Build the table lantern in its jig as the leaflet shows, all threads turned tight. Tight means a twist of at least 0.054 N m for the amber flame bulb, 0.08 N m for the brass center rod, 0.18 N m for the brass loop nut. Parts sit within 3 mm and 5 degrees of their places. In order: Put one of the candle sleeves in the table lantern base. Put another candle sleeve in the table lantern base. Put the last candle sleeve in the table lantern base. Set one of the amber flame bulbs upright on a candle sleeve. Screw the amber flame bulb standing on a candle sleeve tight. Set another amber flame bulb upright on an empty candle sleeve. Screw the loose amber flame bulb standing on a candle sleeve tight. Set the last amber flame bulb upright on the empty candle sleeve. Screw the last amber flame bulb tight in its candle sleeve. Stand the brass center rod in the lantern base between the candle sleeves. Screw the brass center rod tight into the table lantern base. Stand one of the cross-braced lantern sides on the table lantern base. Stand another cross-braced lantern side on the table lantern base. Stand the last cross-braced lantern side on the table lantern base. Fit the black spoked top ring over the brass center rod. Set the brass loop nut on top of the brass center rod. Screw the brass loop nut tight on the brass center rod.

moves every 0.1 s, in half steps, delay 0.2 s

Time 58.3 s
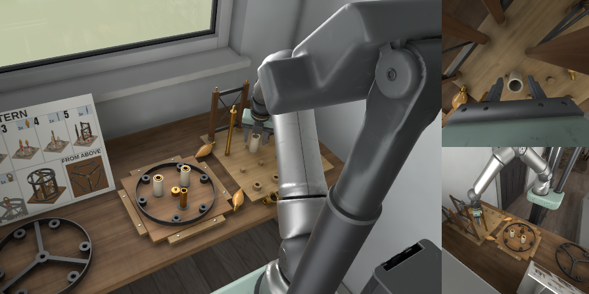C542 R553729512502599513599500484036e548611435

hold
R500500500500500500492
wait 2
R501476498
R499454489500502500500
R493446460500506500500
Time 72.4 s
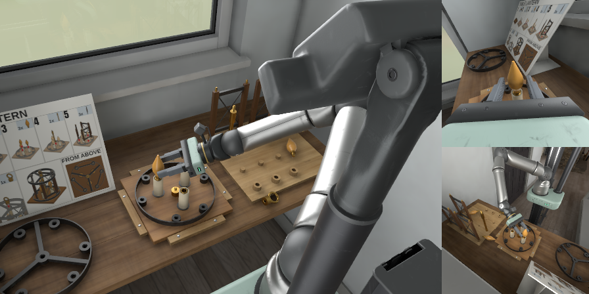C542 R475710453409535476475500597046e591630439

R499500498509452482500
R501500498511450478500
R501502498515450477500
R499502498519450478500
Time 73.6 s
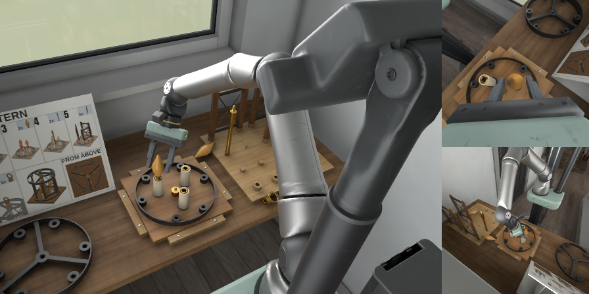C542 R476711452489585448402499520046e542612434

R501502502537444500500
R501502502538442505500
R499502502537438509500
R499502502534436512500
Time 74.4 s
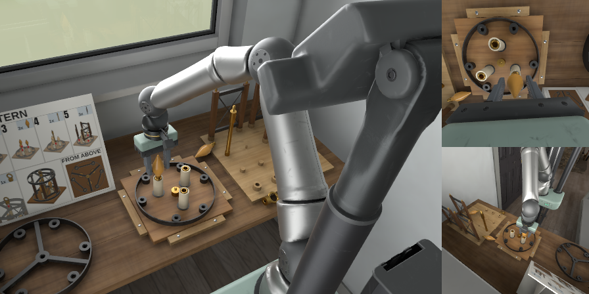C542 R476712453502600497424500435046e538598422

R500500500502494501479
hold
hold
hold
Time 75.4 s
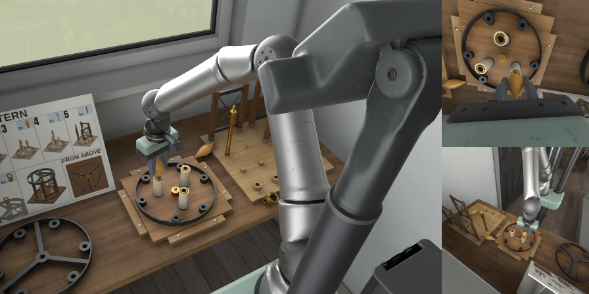C542 R476712453500600500422500438033e538596419

R500500500500604500500
R500500500500604500500
R500500500500604500500
R500500500500606500500
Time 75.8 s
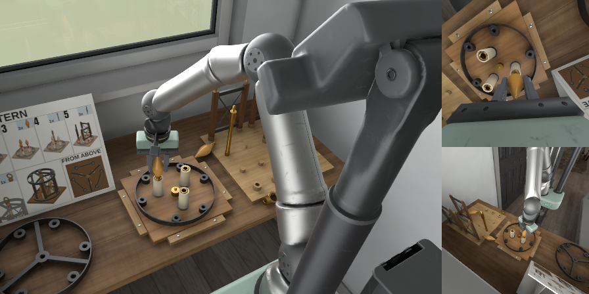C542 R476712453500600500400500507033e532593414

R498500499500606500500
R498500499500604500500
R498500499500604500500
R500500500500606500500
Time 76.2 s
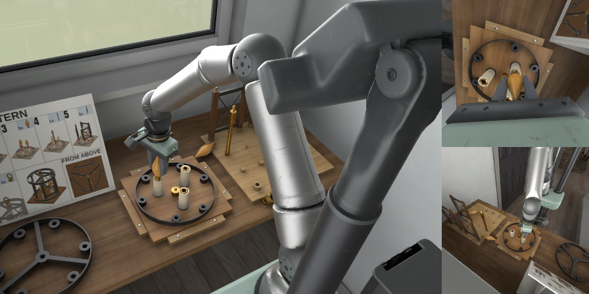C542 R476712453500600500435500576033e526592409

R498500499500606500500
R498500499500604500500
R498500499500604500500
R498500501500604500500e466500473
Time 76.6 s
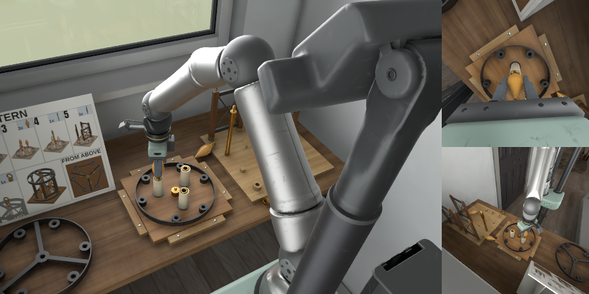C542 R476712453500600500510500600033e520591404

R498500501500606500500
R498500501500606500500
R499500502500604500500
R499500502500604500500
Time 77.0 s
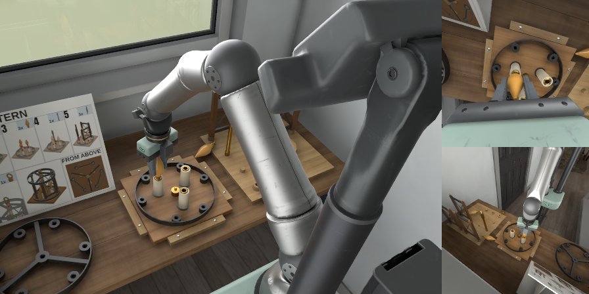C542 R476712453500600500578500562033e514591399

R499500502500606500500
R498500501502606501500
R499500502502604501500
R499500502500604500500
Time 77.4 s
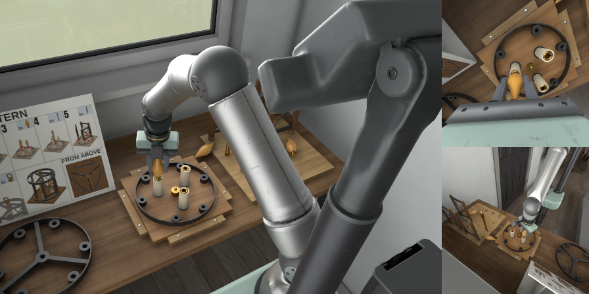C542 R476712453500600499599500487033e508593394

R500500500500606500500
R500500500500606500500
R500500500500606500500
R500500500500604500500
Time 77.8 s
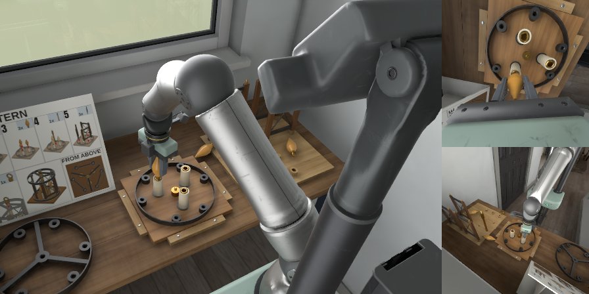C542 R476712453500600500560500420033e502595389

R500500500500604500500
R500500500500606500500e465522471
R500500500500606500500
R498500499500602500500
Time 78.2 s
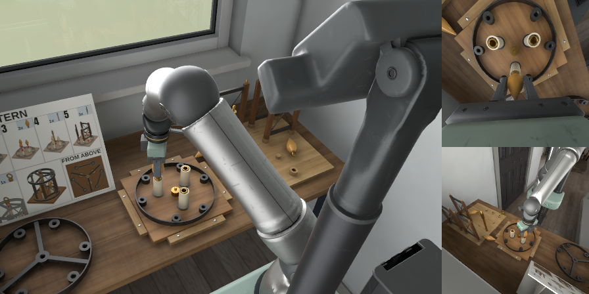C542 R476712453500600500484500401033e495599384

R500500500500588500500
R498500499500568500500
R498500499500538500500
R498500499500512500511
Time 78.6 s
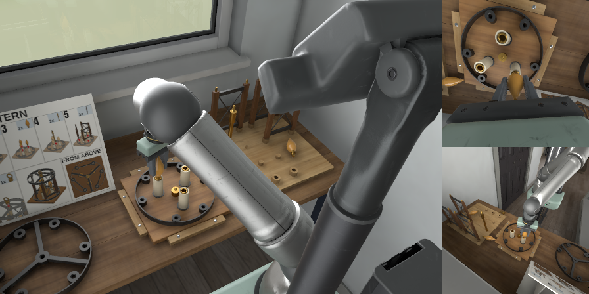C542 R476712453500600500424500435033e490603379

hold
R500500500
hold
R500500500500496500500
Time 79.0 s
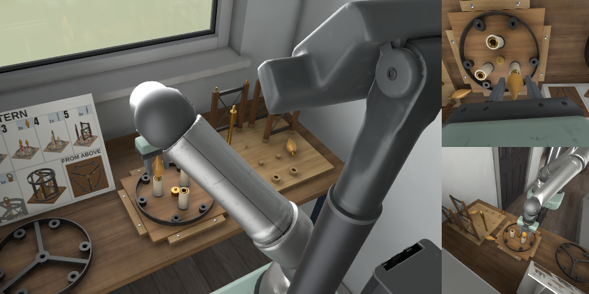C542 R476712453500600500417500444044e489603379

R500500500500472500500
R500500500500444500500
R502500501500420500500
R502500501500404500500
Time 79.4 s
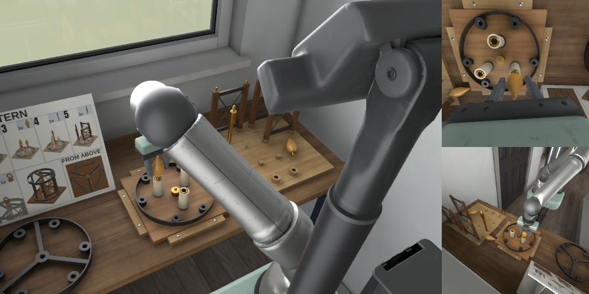C542 R476712453500600500426500432044e491602380

R500500500500396500500
R500500500500394500500
R500500500500394500500
R500500500500396500500
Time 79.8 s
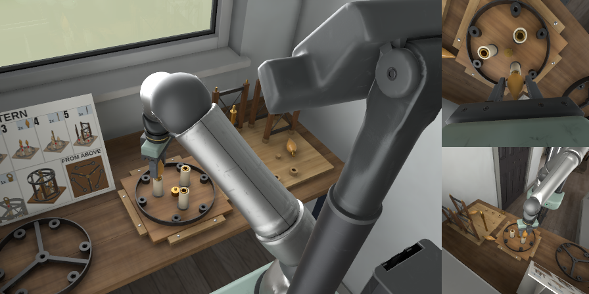C542 R476712453500600500490500400044e497597386

R500498500500394500500
R500500500501394498500
R500500500500396500500
R500500500500396500500
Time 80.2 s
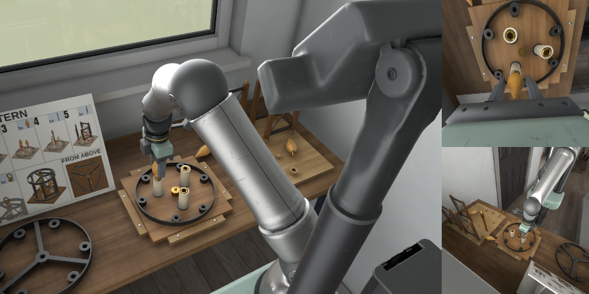C542 R476712453500600500565500424044e504594391

R502500501500394500500e524494519
R500500500500394500500
R500500500500396500500
R500500500500396500500
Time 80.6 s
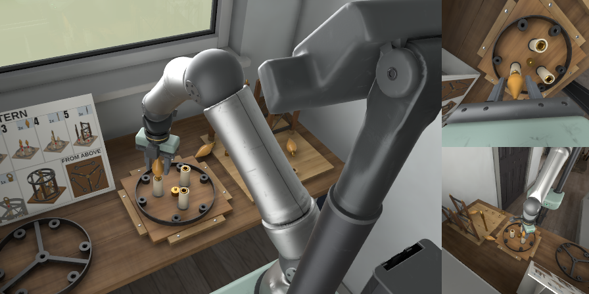C542 R476712453500600500600500494044e510592396

R500500500501394498500
R500500500501394498500
R500500500500396500500
R500500500500396500500
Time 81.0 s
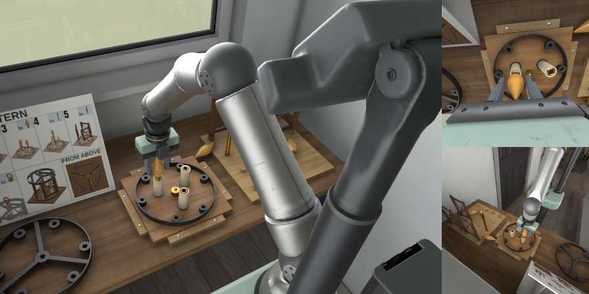C542 R476712453500600500574499567044e516591401

R500500500500394500500
R500500500500394500500
R500500500500396500500
R500500500500396500500
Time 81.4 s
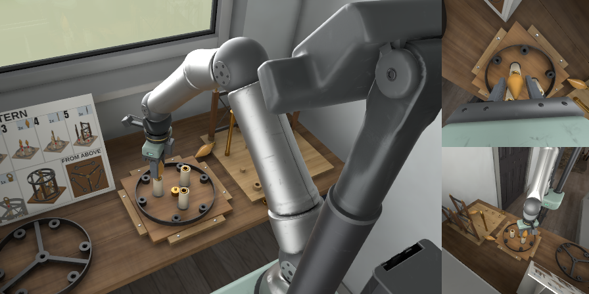C542 R476712453500600500503500600044e522591406

R500500500500394500500
R500500500500394500500
R500500500500396500500
R500500500500396500500
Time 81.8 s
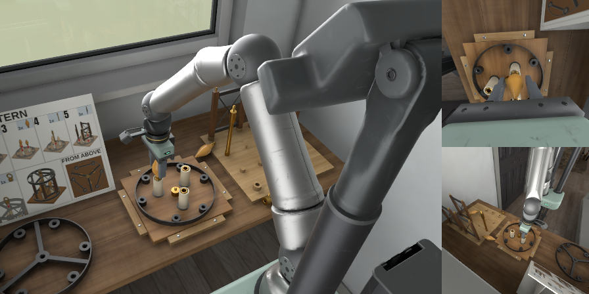C542 R476712453500600500430500571044e528592411

R500502500500396500500e521508521
R500500500500394500500
R500500500500394500500
R502500501500398500500
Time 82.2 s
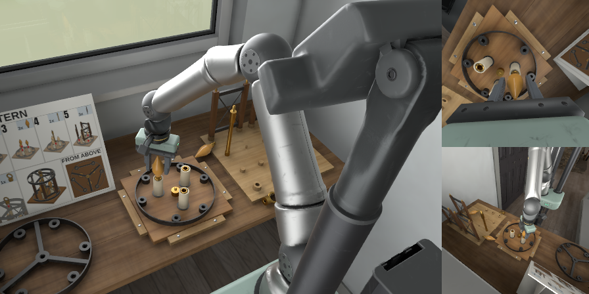C542 R476712453500600500400500500044e534594416

R500500500500412500500
R500500500500432500500
R500502500500462500500
R500500500500488500500
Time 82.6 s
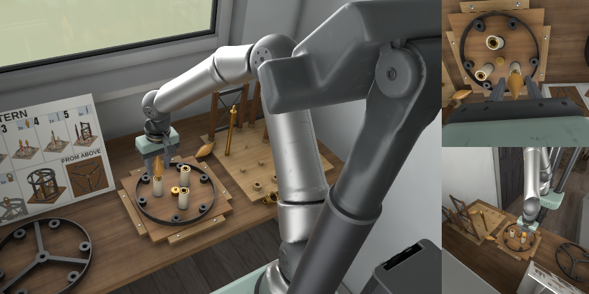C542 R476712453500600500425500434044e539597421

R501500498500498500500
R500500500
hold
R500500500500500500481
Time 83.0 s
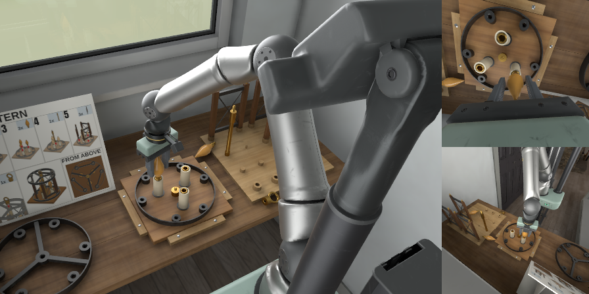C542 R476712453500600500432500426044e539597422

hold
R500500500
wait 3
R500500500500528500500
R500500500500558500500
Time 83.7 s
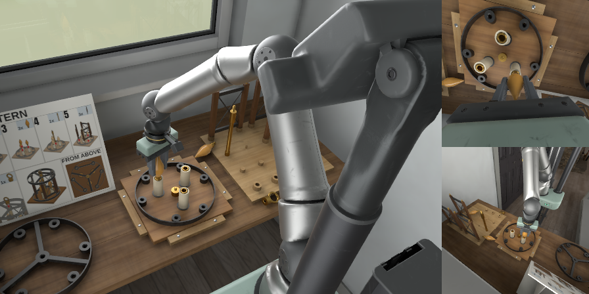C542 R476712453500600500432500426033e539597422

R500500500500582500500
R500500500500598500500
R500500500500604500500
R500500500500606500500
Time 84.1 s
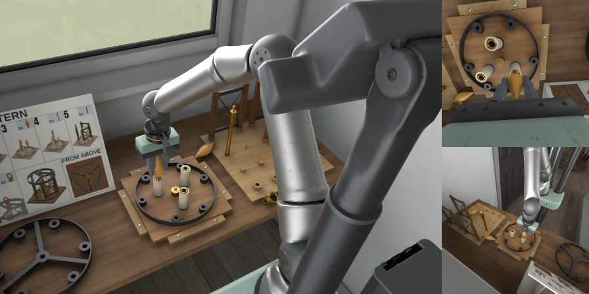C542 R476712453500600500406500466033e535595418

R500500500500606500500
R498500499500604500500
R498500499500604500500
R498500499500606500500
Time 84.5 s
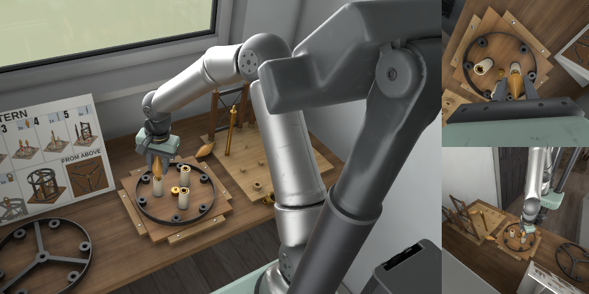C542 R476712453500600500410500544033e529593412

R498500499500606500500
R498500499500604500500
R498500499500604500500
R498500499500606500500
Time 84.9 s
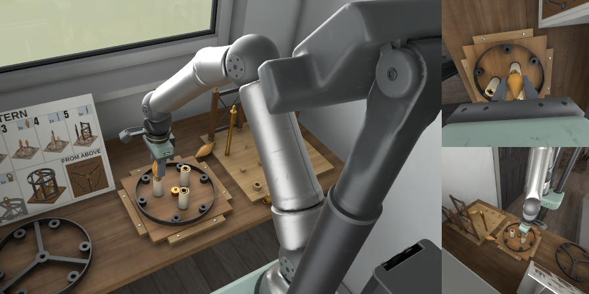C542 R476713453500600500469500595033e523592407

R498500501500606500500
R498500501500604500500e467500472
R498500501500604500500
R498500501500606500500
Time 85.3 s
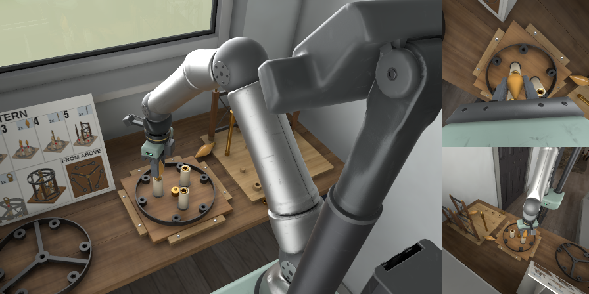C542 R476713453500600500547500588033e517592402

R498500501502606501500
R498500501502606501500
R499500502500604500500
R499500502500604500500
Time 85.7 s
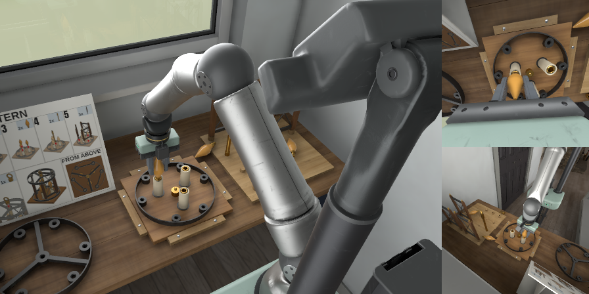C542 R476713453500600500596500527033e510592397

R499500502502606501500
R499500502502606501500
R499500502500604500500
R499500502500606500500
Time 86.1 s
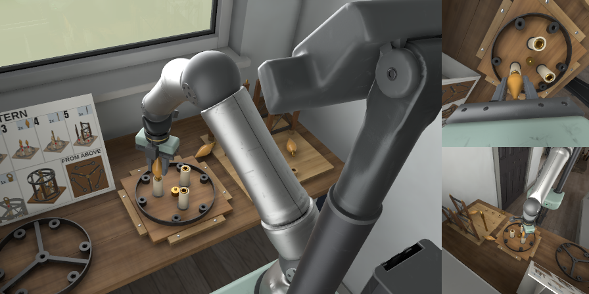C542 R476713453500600500587500450033e504594392

R499500502500606500500
R500500500500606500500
R500500500500604500500
R500500500500604500500
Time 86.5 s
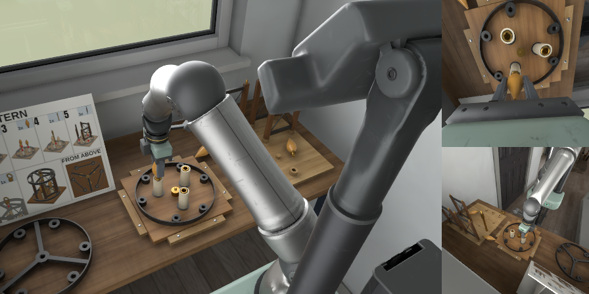C542 R476713453500600499524499403033e498597387

R500500500500606500500e465524471
R500500500500604500500
R500500500500588500500
R500500500500570500500
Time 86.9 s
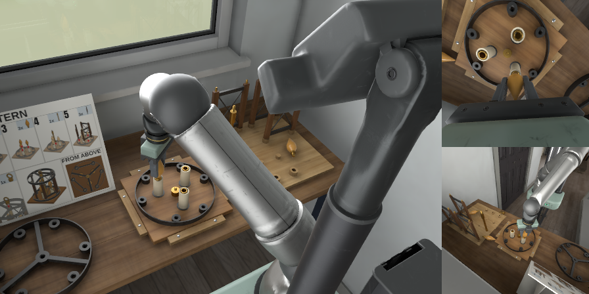C542 R476713453500600500447500415033e491602381

R500500500501542498500
hold
hold
R501500498500502500514
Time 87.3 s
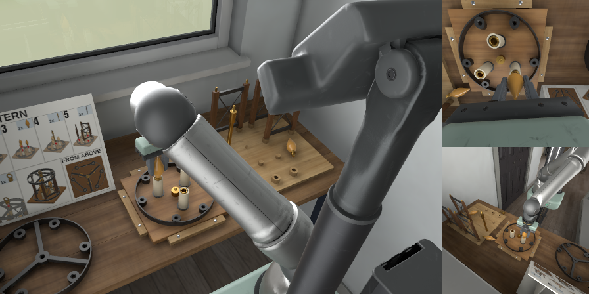C542 R476713454500600500418500443033e489604379

hold
hold
hold
R500496500
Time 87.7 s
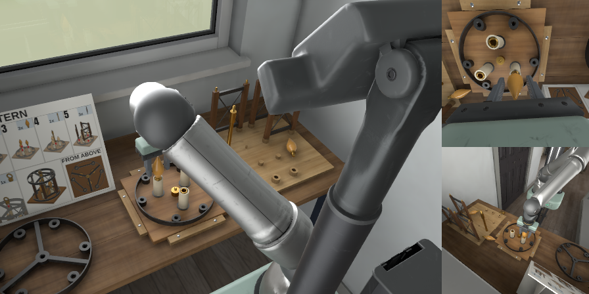C542 R476713453500600500417500444047e489604379

R500476500
R499452502500498500510
R501442511501492498500
R503446526503482497500
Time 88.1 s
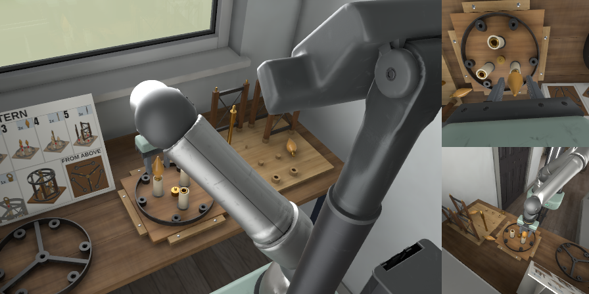C542 R476708453500600500417500444056e490601377

R508466552506466493500
R516486575507450490500
R531510586509432484500
R546526586511420478500
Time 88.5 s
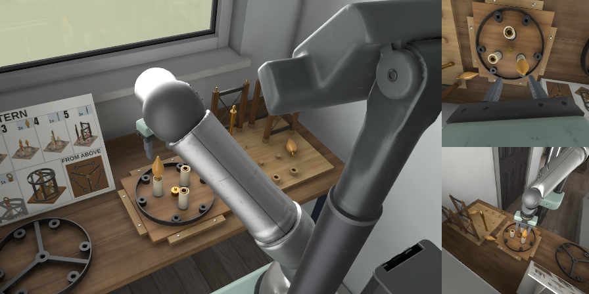C542 R478700464504600505434506425057e492601382

R556536579509416476500
R561540570506416473500
R562542566505416470500
R560544565501418467500
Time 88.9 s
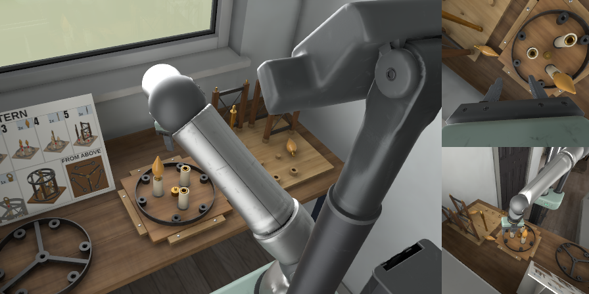C542 R489707482516597517492518402057e494606393

R563546564499422466500
R561546563497426466500
R553548555496438470500
R540548543497454476500
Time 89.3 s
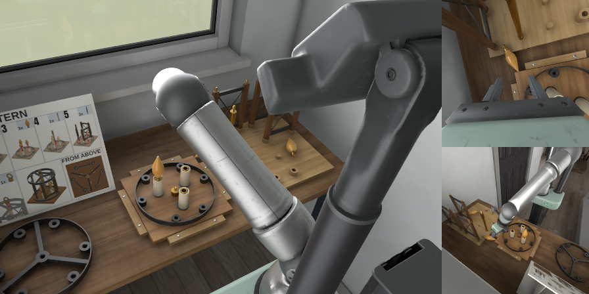C542 R503717496526592529553512416057e495612404

R527544529497468482500
R516540515498480487500
R507524506500490494500
hold
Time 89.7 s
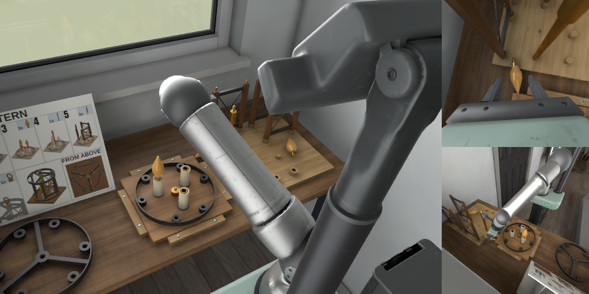C542 R509727503531589534574500433057e495620411

hold
R500500500
R502504501
R505520506502502499500
R508536509506502495500
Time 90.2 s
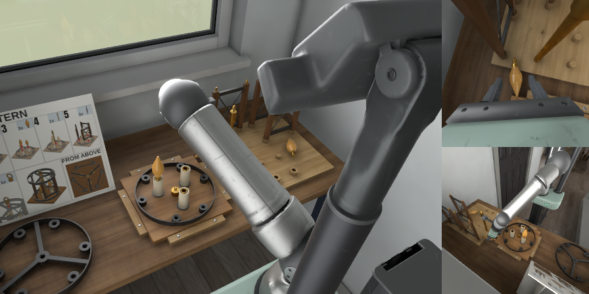C542 R510728503531589535575500434057e495620411

R508540509506500493500
R508538509506500495500
R507530506505500497500
R505520504
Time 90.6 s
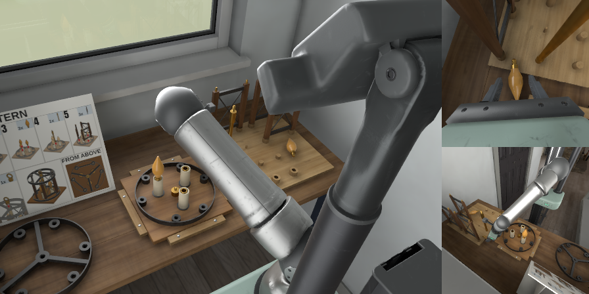C542 R511735505534586538575499434057e492628413

R502510501
hold
hold
R500502500500500500468
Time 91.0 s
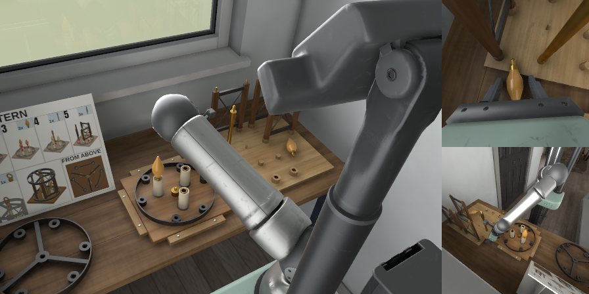C542 R512738506535585539575500434057e491631413

hold
R499502502
hold
hold
